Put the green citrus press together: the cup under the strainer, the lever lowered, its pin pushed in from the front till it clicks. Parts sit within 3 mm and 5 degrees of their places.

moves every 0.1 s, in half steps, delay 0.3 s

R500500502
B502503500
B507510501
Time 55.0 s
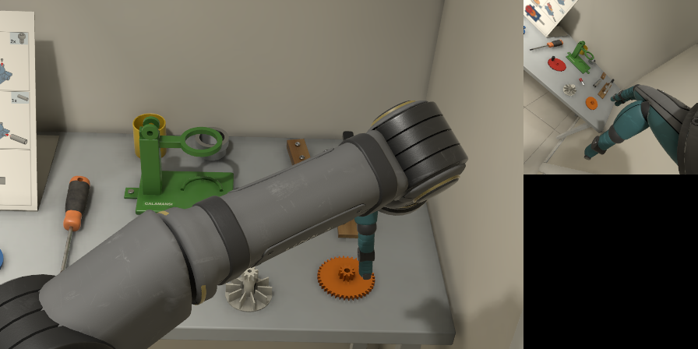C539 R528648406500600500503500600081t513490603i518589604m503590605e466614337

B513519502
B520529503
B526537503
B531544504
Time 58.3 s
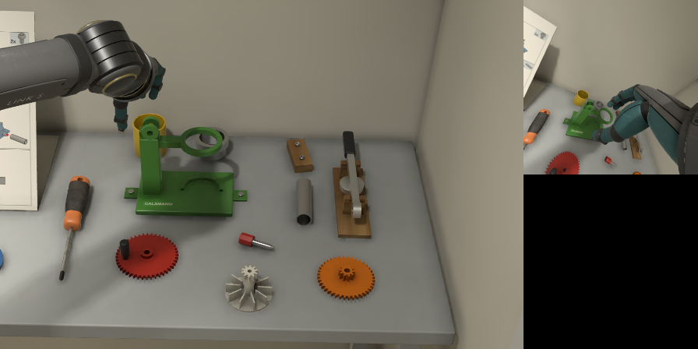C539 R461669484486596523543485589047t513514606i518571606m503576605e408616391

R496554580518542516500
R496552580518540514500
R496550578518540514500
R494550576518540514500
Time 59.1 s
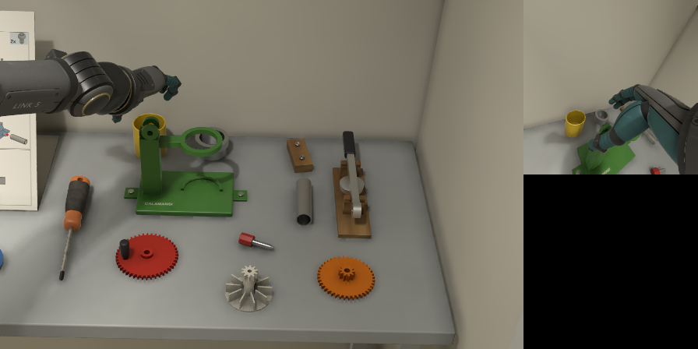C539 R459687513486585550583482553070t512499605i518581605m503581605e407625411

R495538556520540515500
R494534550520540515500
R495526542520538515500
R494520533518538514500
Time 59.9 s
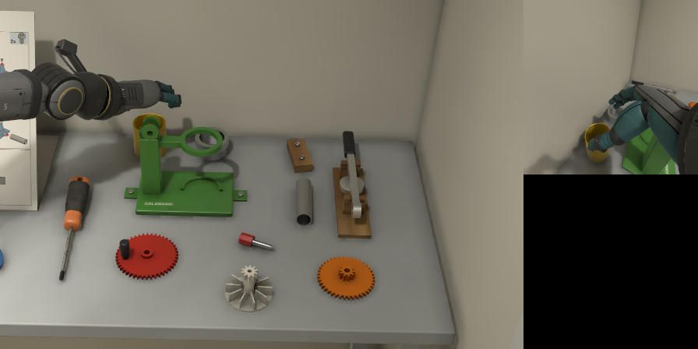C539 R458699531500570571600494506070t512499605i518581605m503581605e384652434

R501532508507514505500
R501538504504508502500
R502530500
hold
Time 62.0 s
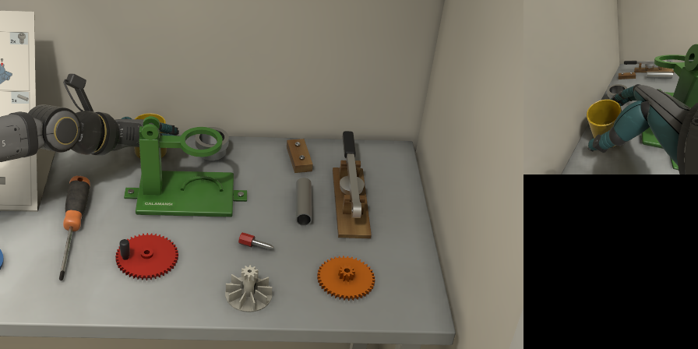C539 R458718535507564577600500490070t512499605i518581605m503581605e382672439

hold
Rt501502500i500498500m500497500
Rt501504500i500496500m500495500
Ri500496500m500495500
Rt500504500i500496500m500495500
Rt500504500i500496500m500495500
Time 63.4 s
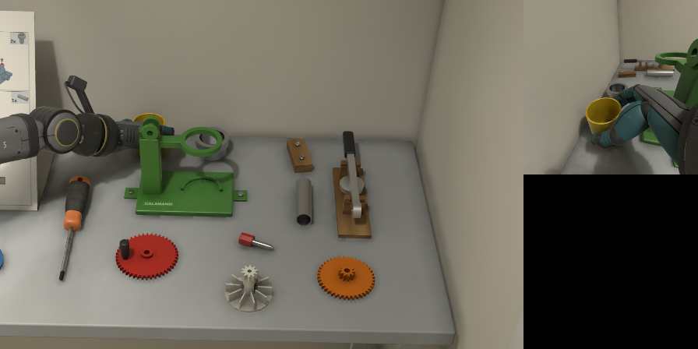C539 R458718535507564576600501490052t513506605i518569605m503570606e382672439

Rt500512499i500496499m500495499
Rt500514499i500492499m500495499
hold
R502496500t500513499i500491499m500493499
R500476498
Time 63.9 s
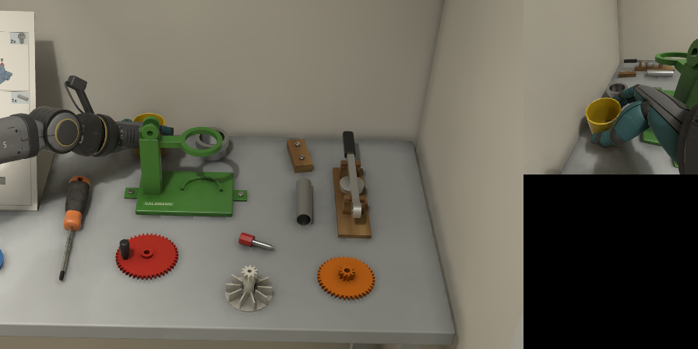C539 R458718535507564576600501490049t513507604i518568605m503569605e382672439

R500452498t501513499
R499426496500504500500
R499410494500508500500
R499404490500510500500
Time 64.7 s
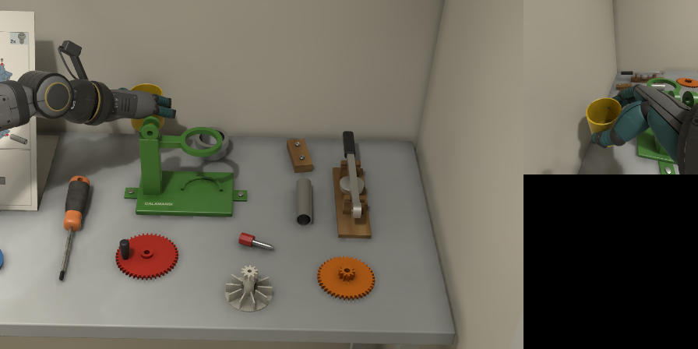C539 R458699533511564576599501485048t513507604i518568605m503568605e380663437

R587446435500490498500
R603458425500484500500
R609468421500480500500e606398445
R611478420500476500500
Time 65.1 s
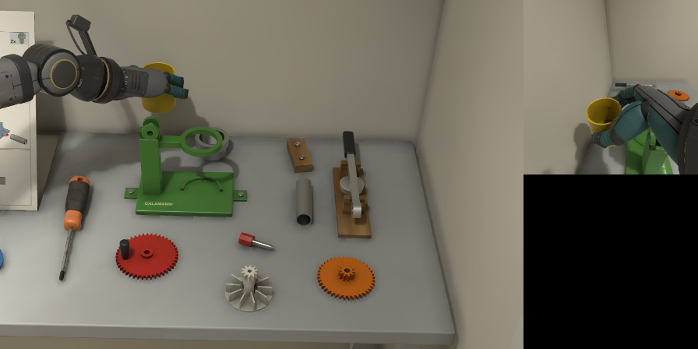C539 R468687525510564576599500486048t513507605i518568605m503568605e384651434

R609486419500474500500
R599494422500472500500
R584506426500470498500
R561526435500470498500
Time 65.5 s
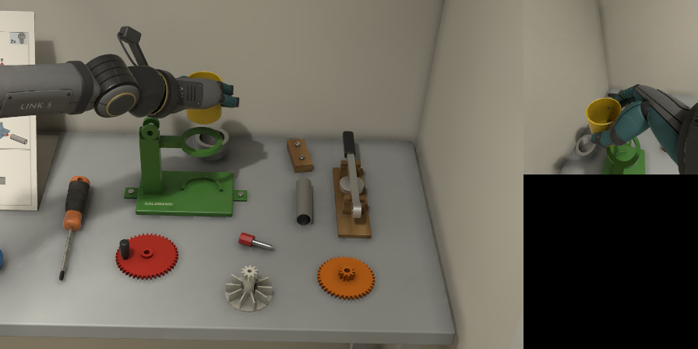C539 R487683511500564577600501499048t513507605i518568605m503568605e405634422

R537544446500470498500e592504429
R505568458500470500500
R480588469500470500500
R464598479500472500500
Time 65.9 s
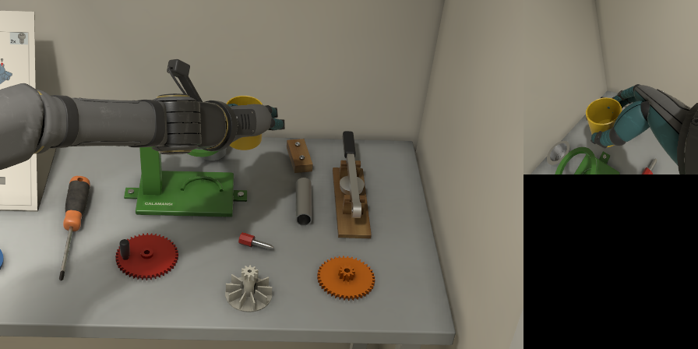C539 R499687499487564576599500517048t513507605i518568605m503568605e427631407

R457598488500474498500
R456586500500478498500
R456572510500482500500
R463550523500488500500
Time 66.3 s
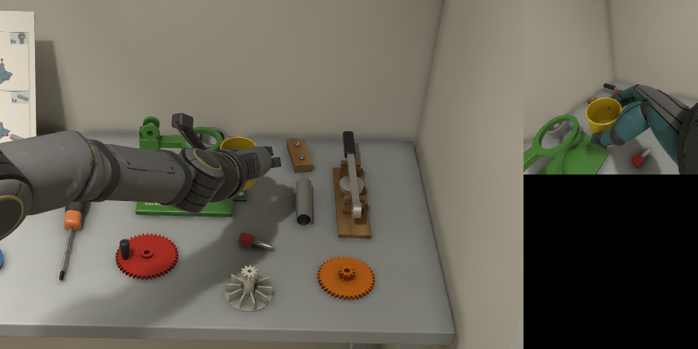C539 R494703495474564572594500533048t513507605i518568605m503568605e437635401

R470530530
R483514524
hold
R498500504
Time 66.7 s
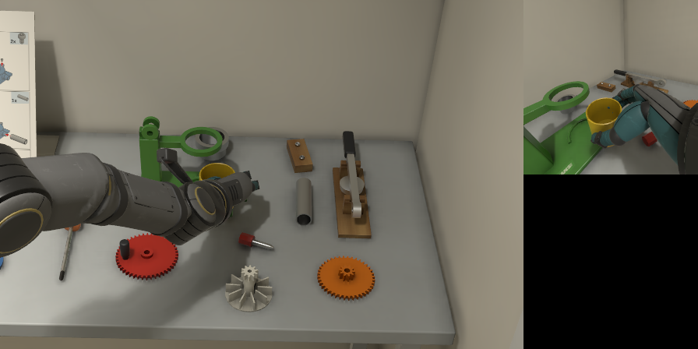C539 R487713498469564570591500541048t513507605i518568605m503568605e439639404

hold
hold
hold
R500500500
hold
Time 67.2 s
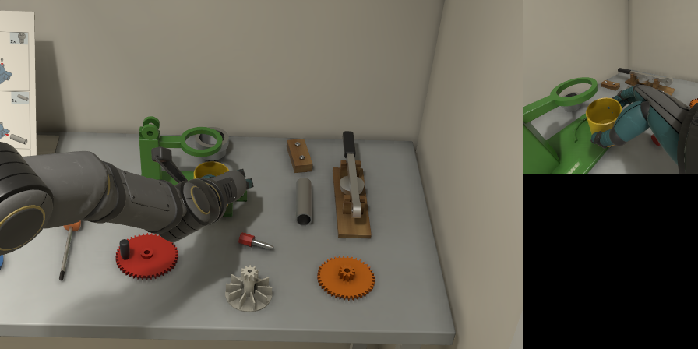C539 R486714499469564570591500541048t513507605i518568605m503568605e438640405

hold
R498500502498500500500
R497498508
R494498511
R494498513498500500500
R494500513
R494498513
R492500513498500500500
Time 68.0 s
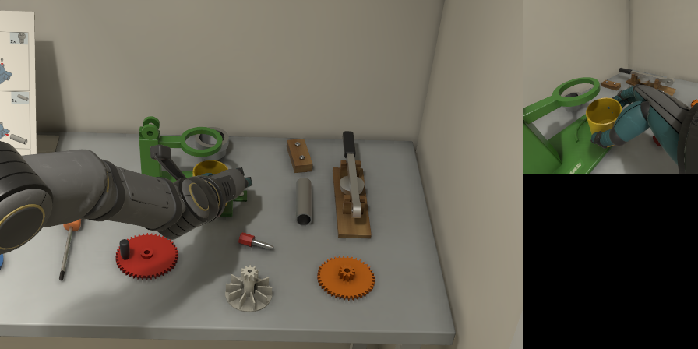C539 R486714500469565570591500541048t513507605i518568605m503568605e438640406

R492500513
R492500513498500500500
R494498513498500500500
R494498513
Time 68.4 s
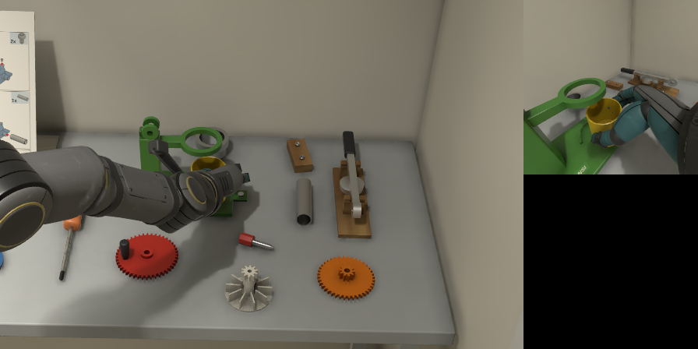C539 R485714503469565569591500541048t513507605i518568605m503568605e438640407

R494498513498500500500
R492500513
R492500513498500500500
R492498513
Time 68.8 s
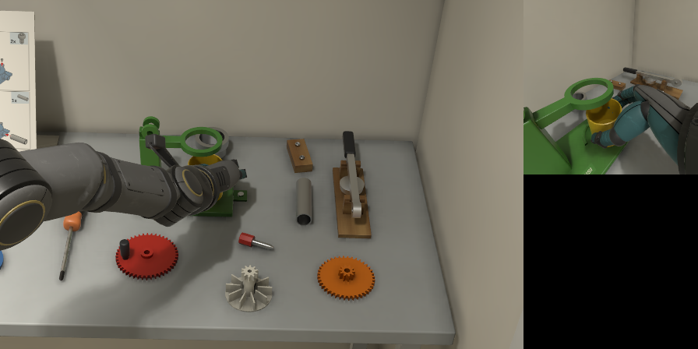C539 R483714505469566568591501541048t513507605i518568605m503568605e438641408

R494500511
R497504508
R499510504
R500510502
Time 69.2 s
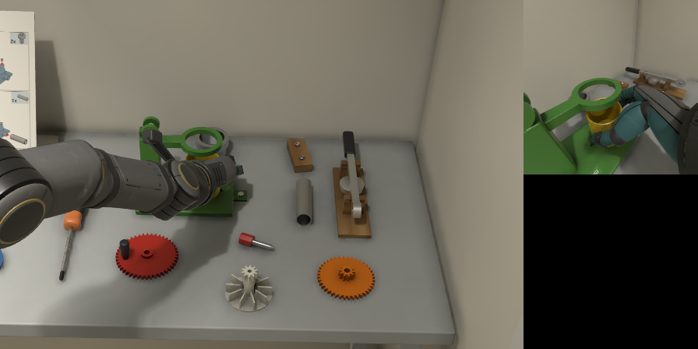C539 R482714507469567567591501541048t513507605i518568605m503568605e437641409

R500508500
hold
R500502500498500500500
hold
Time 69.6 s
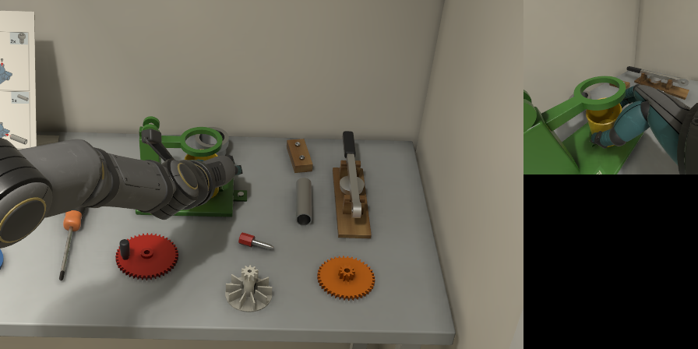C539 R482716508469567567591501541048t513507605i518568605m503568605e437642410

hold
hold
Rt499509500i499495500m501496500
Rt500503500i500498500m500499500
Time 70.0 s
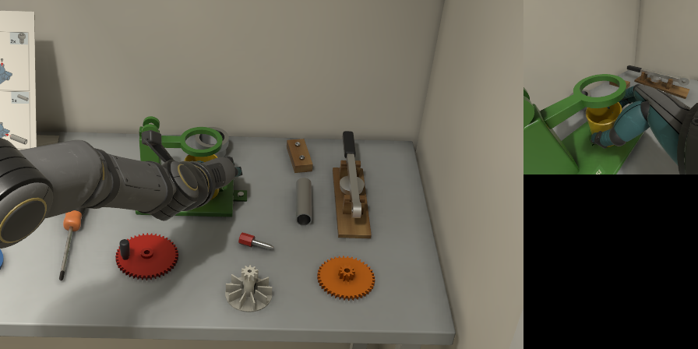C539 R482716508469567567591501541048t513507605i518568605m503568605e437642410

Rt500499500i500501500m500501500
Rt500499500i500501500m500501500
Rt500498500i500502500m500502500
Rt500498500i500503500m500503500
Rt500494500i500508500m500507500
Rt500492500i500510500m500510500
Rt500495500
hold
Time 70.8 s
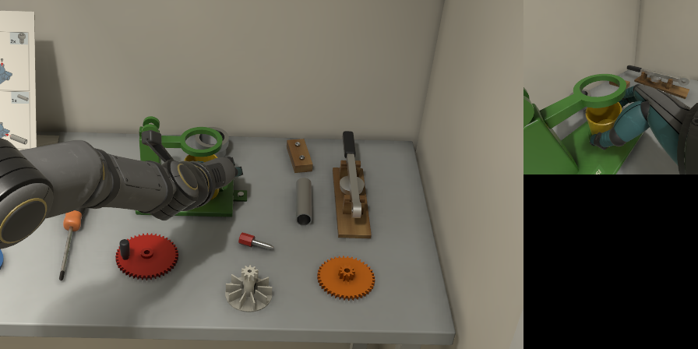C539 R482716508469568567591501541055t513504605i518571605m504571606e437642410

R501496496i500502500
R506484485
R512470469
R517458460
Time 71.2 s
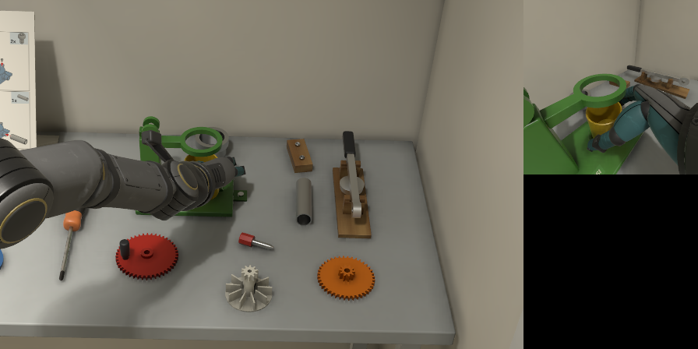C539 R482716508469568567591501541070t513498605i518580605m503580606e437642410

R520452458498500498500
R517454466494498497500
R512458471489498494500
R512454473483496492500
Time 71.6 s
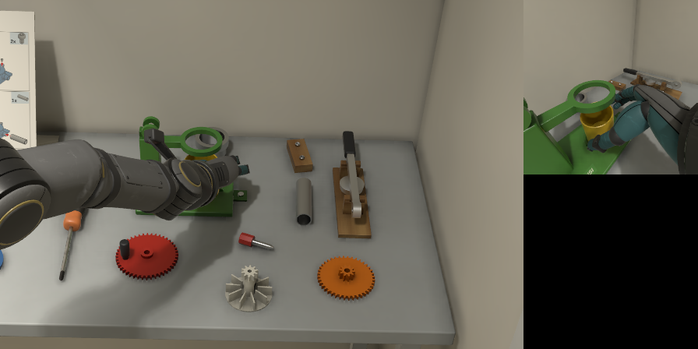C539 R484711502469568567591501541070t513498605i518581605m503581606e437638404

R510446473479496489500
R512438471477496489500
R510442473479498489500
R507460481
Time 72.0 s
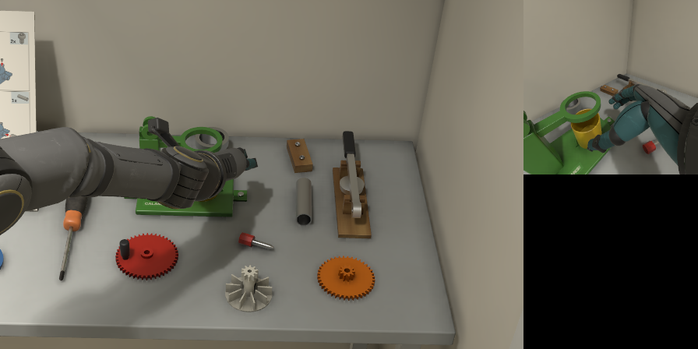C539 R487703497471573561591500542070t513498605i518581605m504581606e431632404

hold
hold
hold
R500498502
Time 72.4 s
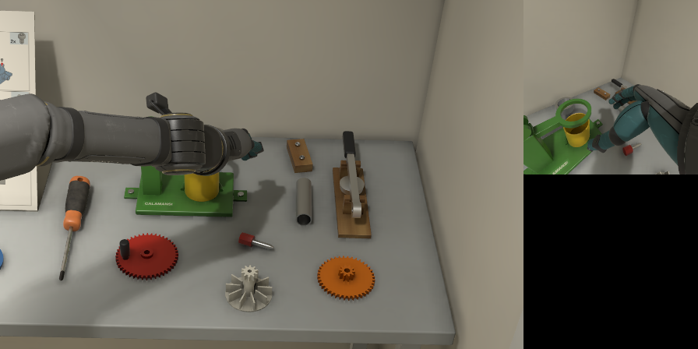C539 R489694492475581553590500544070t513498605i518581605m504581606e424628406

R500488502e500490500
R500472502e500472500
R500454500e500456500
R500448500e500448500
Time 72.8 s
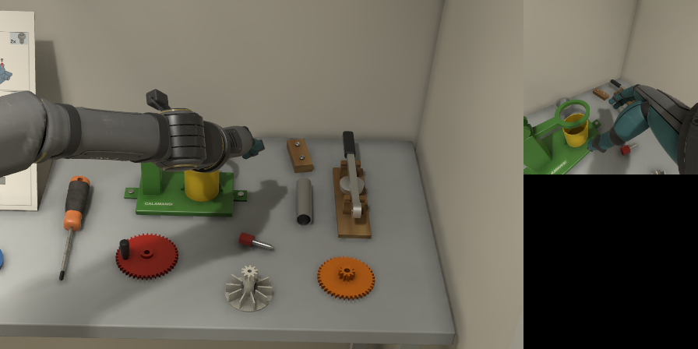C539 R489694492474581553590500544070t513498605i518581605m504581606e424628406

R500450500e500450500
R500464500e502462500
hold
hold
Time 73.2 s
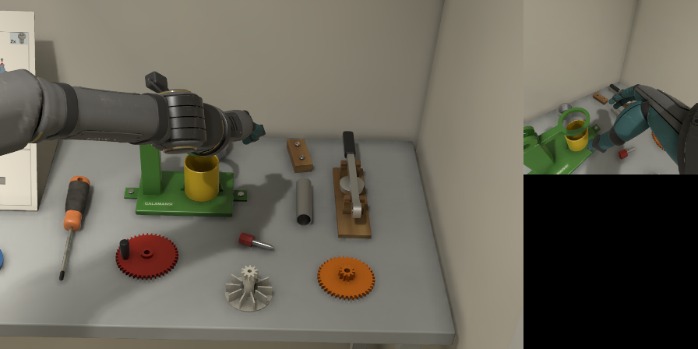C539 R489685492475581553590500544070t513498605i518581605m504581606e424619406

hold
hold
hold
B503495500
B509486500
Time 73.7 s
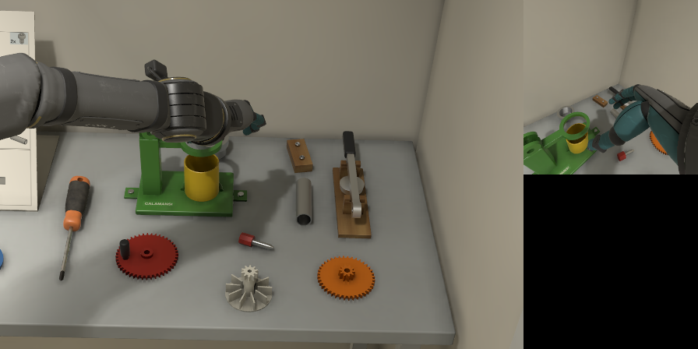C539 R489683492475581553590500544070t513498605i518581605m504581606e424617406

B517474500
B524464500
B529456500
B533451500
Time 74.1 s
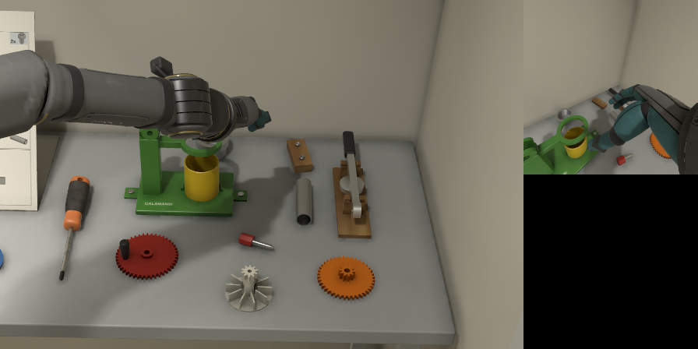C539 R494682495475581553590499544070t513498605i518581605m504581606e430617409

R502500502 B534449500
B533450500
B530454501
B526461501
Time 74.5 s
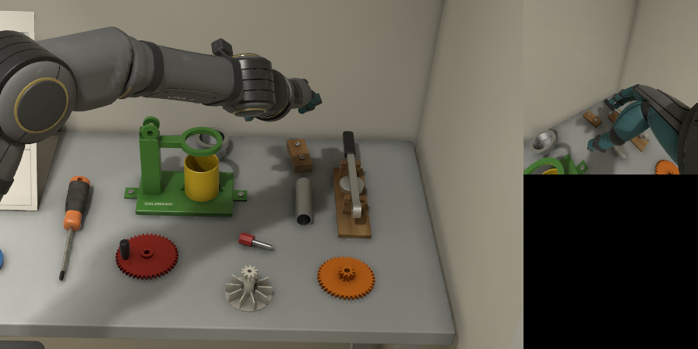C539 R515683510475581553590500544070t513498605i518581605m504581606e450617423

B520470500
B513480500
hold
hold
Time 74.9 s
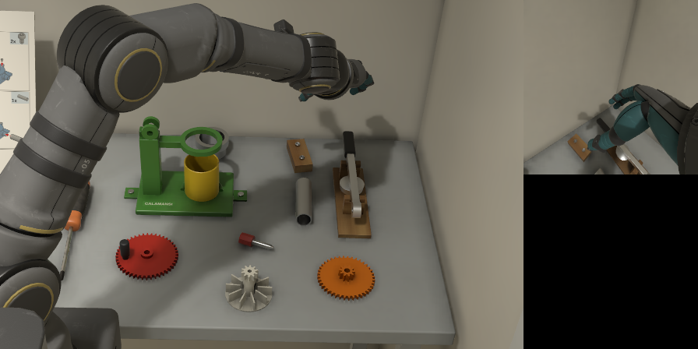C539 R532683522474581553590500544070t513498605i518581605m504581606e467617435

hold
hold
hold
hold
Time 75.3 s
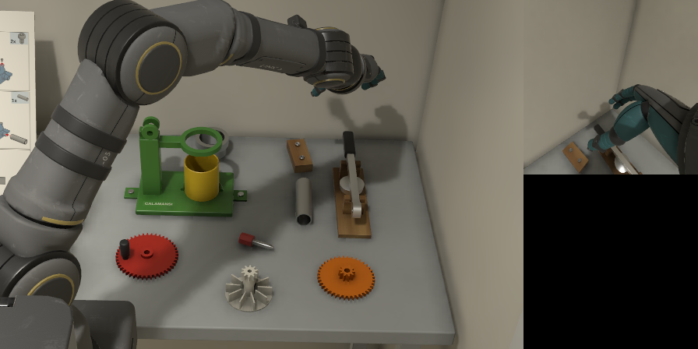C539 R533683523475581553590500544070t513498605i518581605m504581606e469617436

hold
R475508507493500495500
R448518513483498492500
R419528522476498487500
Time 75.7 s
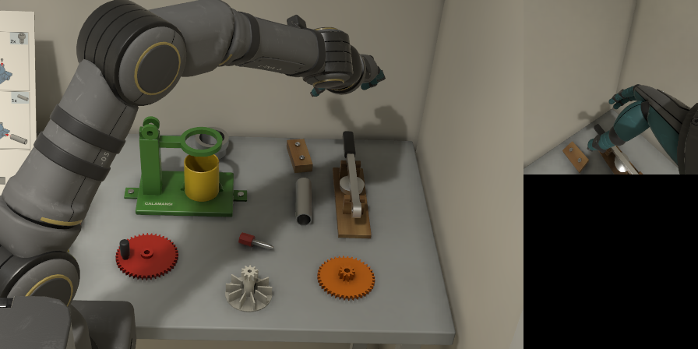C539 R533683523474581553590500544070t513498605i518581605m504581606e469617436

R402534528470498484500
R391538530466496483500
R387540532464496481500
R387540534464496481500
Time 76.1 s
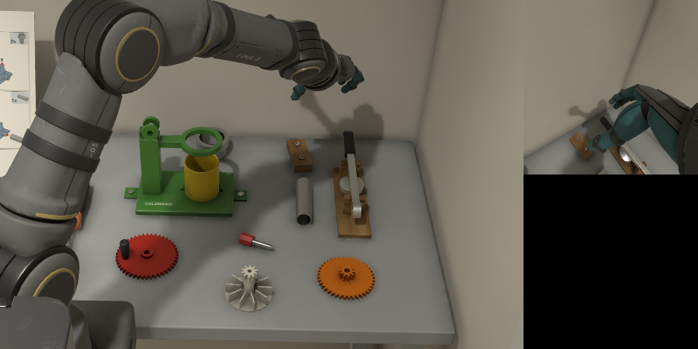C539 R522688526480589542589499545070t513498605i518581605m504581606e459615441

R384540535464494481500
R388540536464494481500
R397540535466494481500
R413540531472496484500
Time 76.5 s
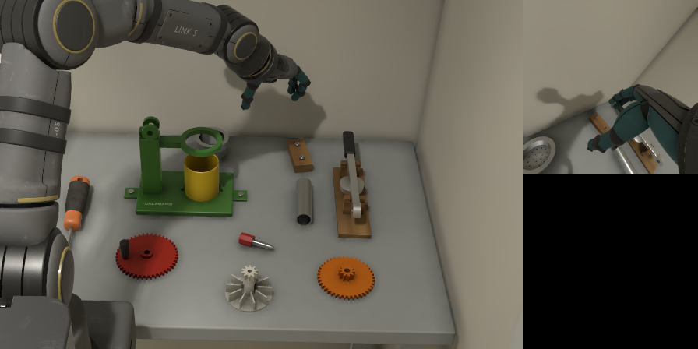C539 R502695530489597521588500547070t513498605i518581605m504581606e440619450

R432542523479496489500
R460542515487498494500
R481540508492498497500
R494526501
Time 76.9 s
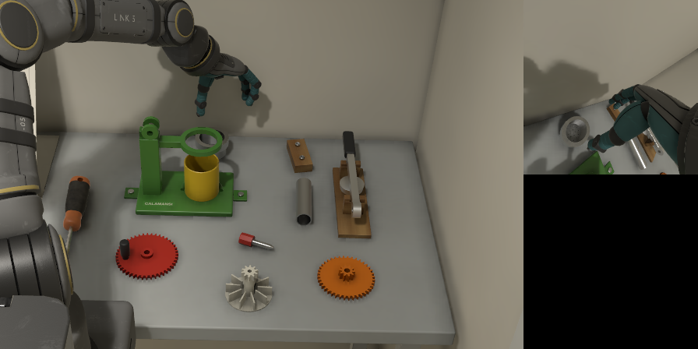C539 R486703535499600503587500550070t513498605i518581605m504581606e426628456

R500512500
hold
R502500500
hold
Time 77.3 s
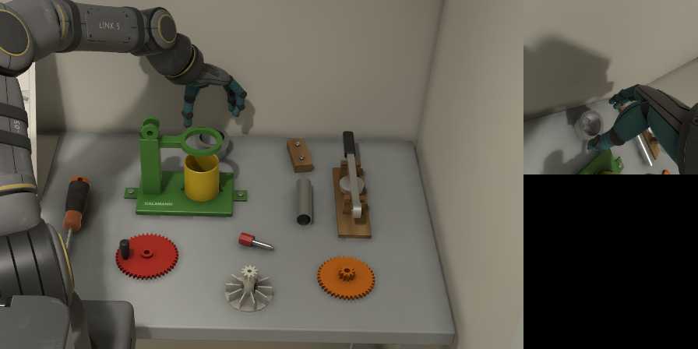C539 R483708536500600500586500551070t513498605i518581605m504581606e424631458

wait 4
R500516500
R500532502
R500546502
R500546500502500500500
R502540500
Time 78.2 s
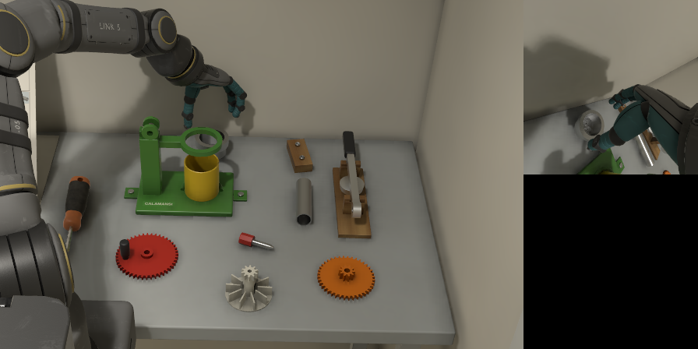C539 R484709536500600500586500551070t513498605i518581605m504581606e424632459

R502532498
R502520500
hold
hold
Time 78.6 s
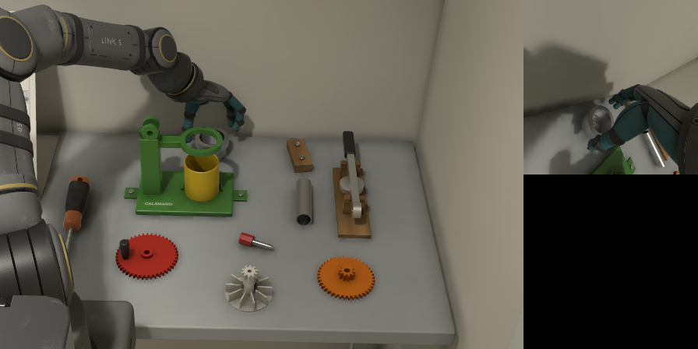C539 R484717536500600501586500551070t513498605i518581605m504581606e424636461

hold
Rt500502500i500497500m500498500
Rt500505500i500495500m500496500
Ri500495500m500496500
Rt500504500i500495500m500495500
Rt500504500i500495500m500495500
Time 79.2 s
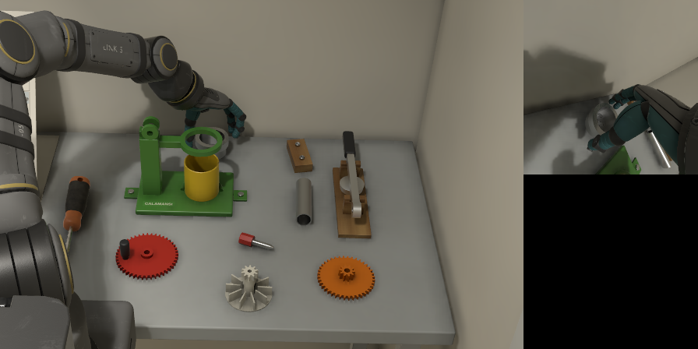C539 R484719536500600501586500551068t513499605i518579605m504580606e424636462

Rt500504500i500495500m500495500
Rt500504500i500495500m500495500
Rt500504500i500495500m500495500
Rt500499500i500499500m500495500
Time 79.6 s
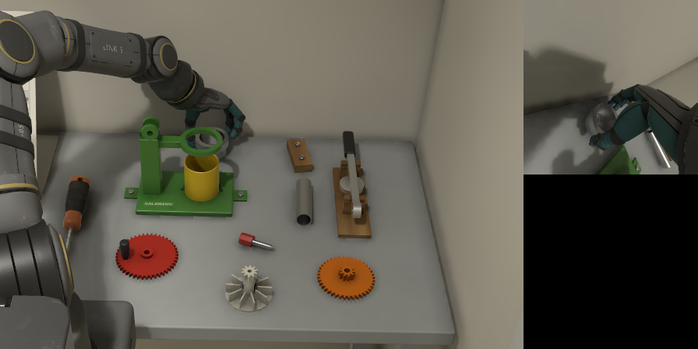C539 R484719536500600501586500551057t513504605i518573605m504574606e424636462

Rt500502500i500498500m500499499
Rt500509500i500495500m500498499
Rt500517499i500491499m500497499
Rt500518498i499490499m500495499
Rt501518498i499489499m500494499
